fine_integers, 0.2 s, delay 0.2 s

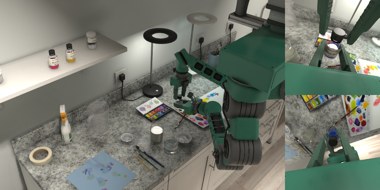R 480 -36 207, 0 0 -100, -18 -98 0, 44. L 491 -38 163, 95 -1 -31, -1 -100 0, 38. Base. Camera -364 1072 1198, 58 -57 -58, -69 -72 1
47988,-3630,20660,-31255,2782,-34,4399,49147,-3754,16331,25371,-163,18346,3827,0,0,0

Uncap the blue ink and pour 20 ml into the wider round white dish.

47997,-3652,20674,-31257,2778,-35,1499,49150,-3755,16353,25367,-163,18351,3000,0,-1,0
